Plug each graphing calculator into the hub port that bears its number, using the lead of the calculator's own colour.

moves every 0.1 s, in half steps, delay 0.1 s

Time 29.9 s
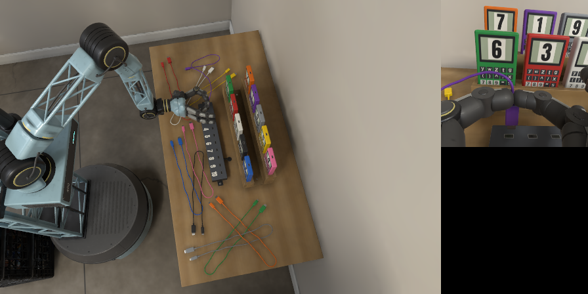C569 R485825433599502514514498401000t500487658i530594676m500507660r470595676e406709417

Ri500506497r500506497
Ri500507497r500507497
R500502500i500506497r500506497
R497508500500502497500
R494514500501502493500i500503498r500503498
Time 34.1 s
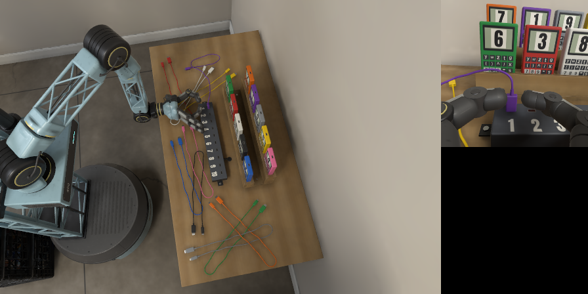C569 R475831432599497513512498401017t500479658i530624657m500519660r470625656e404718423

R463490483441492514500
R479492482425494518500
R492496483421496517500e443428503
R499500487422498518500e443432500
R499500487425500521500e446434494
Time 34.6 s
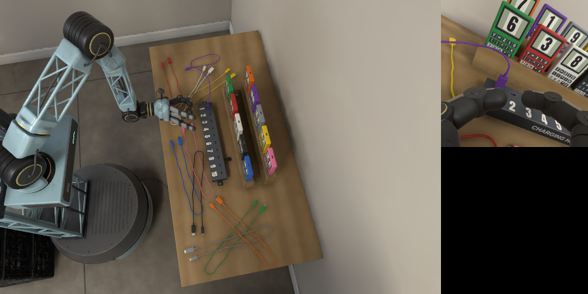C569 R467829428598516514520450416017t500479658i530624657m500519660r470625656e393703425

R499498484431498524500e449434489
R499498487435496525500e455444489
R499498487438494525500
R500500486442490527500
R500500483443486528500
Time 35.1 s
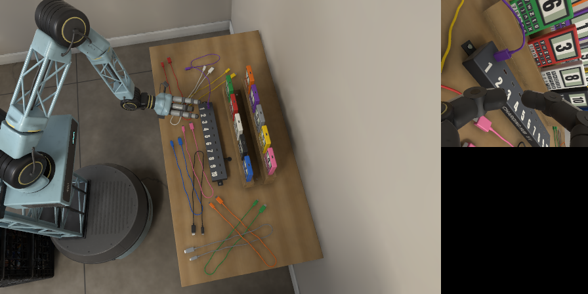C569 R466830424591541499538416462017t500479658i530624657m500519660r470625656e380688423

R499500482445480530500
R499500482446474531500
R500500477446464534500
R501500476445452535500
R500500475446440537500
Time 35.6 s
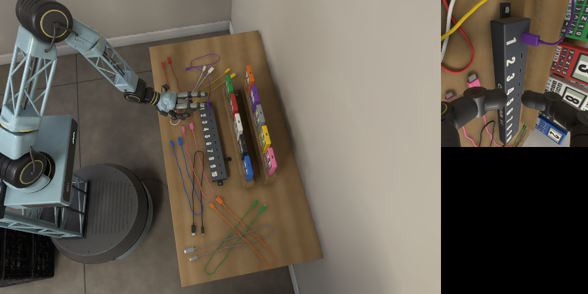C569 R465830419577563491563424517017t500479658i530624657m500519660r470625657e373679419

R500500477451432535500
R500500477455428531500
R500502480460426528500
R500502483466428525500
R501500484472432523500
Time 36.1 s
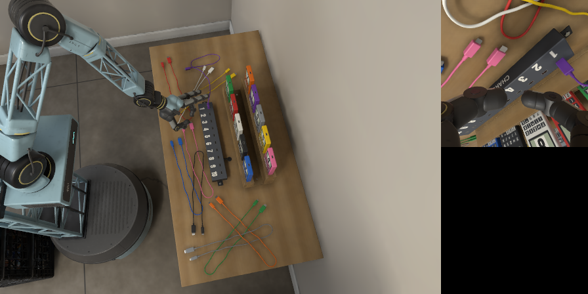C569 R465831413558582501547466582017t500479658i530624657m500519660r470625657e375671409

R503500489476434518500
R501500490480440517500
R501500493486446514500
R501498496490450513500
R503500494490452513500
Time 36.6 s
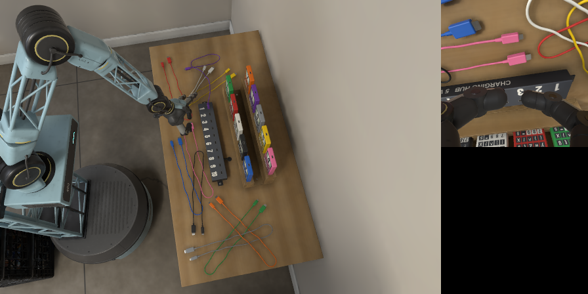C569 R465832410540591509494492600017t500479658i530624657m500519660r470625657e388665390

R503500494490450513500
R501500496490450513500e545502424
R503500494492450511500
R503500497492448511500e541510436
R503504494493444513500e544514436
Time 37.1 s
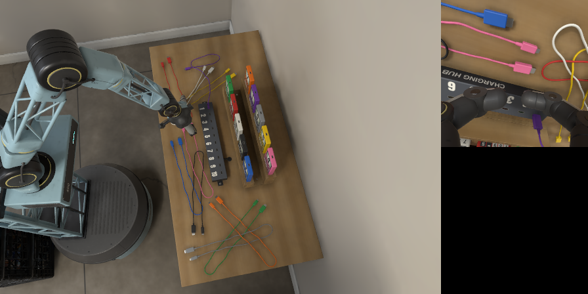C569 R464832408524596514449500586017t500479658i530624657m500519660r470625657e399665370

R503506494494440514500
R501510493494440514500
R503516492497448514500
R501524493500460511500
R501532496500480506500
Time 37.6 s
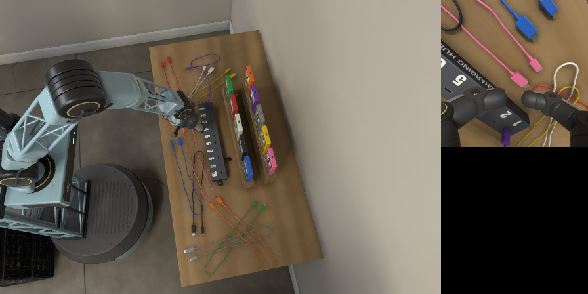C569 R465835405502599515411495545017t500479658i530624657m500519660r470625657e414673351

R499530499
R499518501500500500500
hold
hold
hold
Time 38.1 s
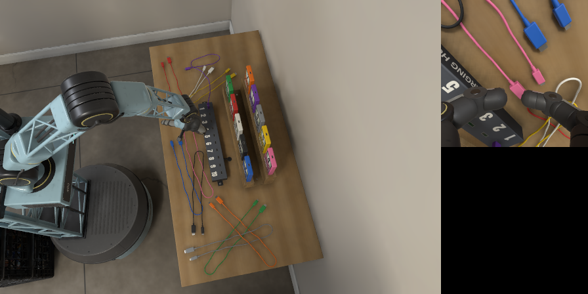C569 R465840405500599515409494540017t500479658i530624657m500519660r470625657e417676351

hold
R503508494501512499500
R507516487501526499500t500497500m500504500
R508520483503534500500
R510518482503534500500t500497500
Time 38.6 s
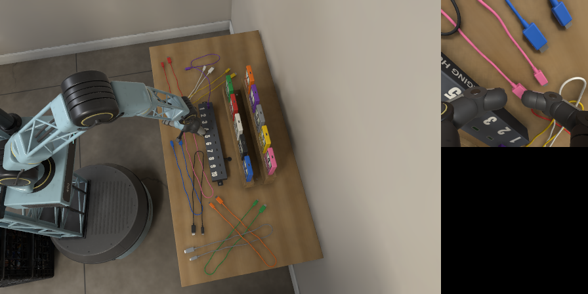C569 R465842404502599515413494548018t500478658i530624657m500519660r470625657e417676352

R508516483501530499500
R506516489501522499500
R503522494501512499500
R501526499
R500524500
